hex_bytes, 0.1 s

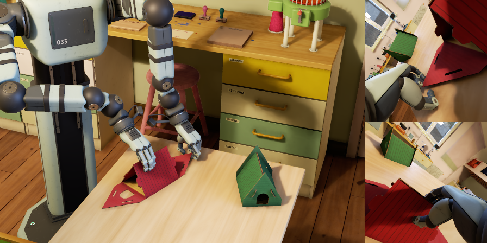R -98 976 1402, 23 97 -10, 57 -22 -79, 37, tips 12 11 105, 18 59 105, 3 62 105, -11 65 102. L 26 1047 1544, 2 100 0, -73 1 69, 17, tips 13 -18 90, 14 -61 91, 5 -36 62, -8 -34 55. Base. Camera 1046, 0 51 86, 100 -1 0

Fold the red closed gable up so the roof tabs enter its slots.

800800800800800800B9180080080080080080080080080080080080080A80480C800800800C7E800800800800800800800800800800800800800800800
